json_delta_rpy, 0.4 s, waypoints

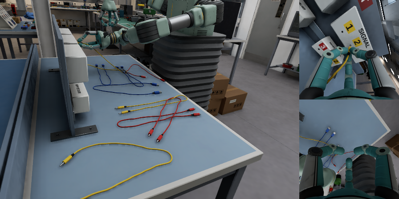R 447 -244 231, 0 0 -100, -98 -18 0, 26, tips 0 -21 132, 18 11 133, -19 10 133. L 654 -16 176, 99 10 -10, 10 1 99, 4, tips 0 10 146, 8 -6 146, -8 -6 147. Base. Camera 766 1017 384, -41 -79 -46, -90 42 8

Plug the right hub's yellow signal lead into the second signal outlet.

{"right": {"position": {"x": -0.6, "y": 0.0, "z": 0.2}, "grip": 0.18, "thumb": {"thumb_x": 0.0, "thumb_y": 0.1, "thumb_z": 0.0}, "index": {"index_x": -0.1, "index_y": -0.1, "index_z": 0.1}, "middle": {"middle_x": 0.3, "middle_y": -0.1, "middle_z": -0.2}}, "left": {"position": {"x": 10.9, "y": 2.3, "z": 0.9}, "rotation": {"roll": 0.1, "pitch": 0.7, "yaw": -1.9}, "grip": 0.00, "thumb": {"thumb_x": -1.0, "thumb_y": -10.1, "thumb_z": -5.0}, "index": {"index_x": -13.4, "index_y": 7.5, "index_z": -7.9}, "middle": {"middle_x": 11.3, "middle_y": 8.2, "middle_z": -7.2}}}
